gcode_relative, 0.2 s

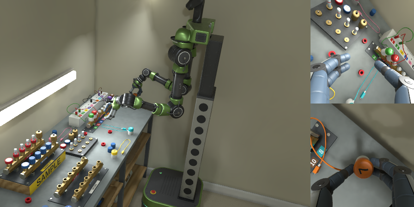R 493 -280 96, 17 -19 -97, -72 -69 1, 28, tips 0 -22 143, 12 23 146, -12 23 146. L 499 353 203, 57 1 -82, 53 -76 37, 50, tips 0 34 146, 12 -33 146, -12 -33 147. Base. Camera -162 2007 1119, 18 -89 -41, -96 -24 10

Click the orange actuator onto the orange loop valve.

T1 G91 G1 X-0.6 Y13.1 Z46.1 A-3.1 B-2.8 C-2.3 S12.5
